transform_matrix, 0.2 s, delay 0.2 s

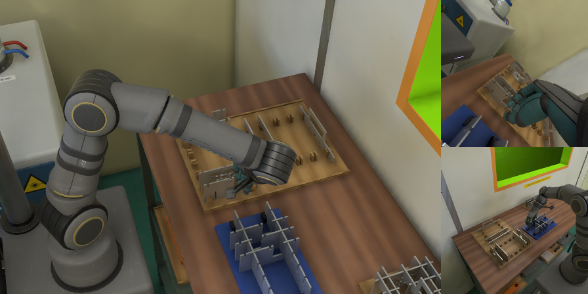R 403 -7 115, 2 3 -100, 0 100 3, 10, tips 13 28 105, 17 51 106, 4 50 105. Base. Camera 116 -702 1015, 22 65 -72, 95 -32 0
matrix: -1.000 0.004 0.024 0.403 0.005 0.999 0.031 -0.007 -0.024 0.032 -0.999 0.115; gripper: 0.010; thumb: 0.013 0.028 0.105; index: 0.017 0.051 0.106; middle: 0.004 0.050 0.105
base: 0.000 0.000 0.000

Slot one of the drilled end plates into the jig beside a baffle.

matrix: -1.000 -0.004 0.010 0.399 -0.004 1.000 0.022 0.110 -0.010 0.022 -1.000 0.116; index: 0.017 0.050 0.106
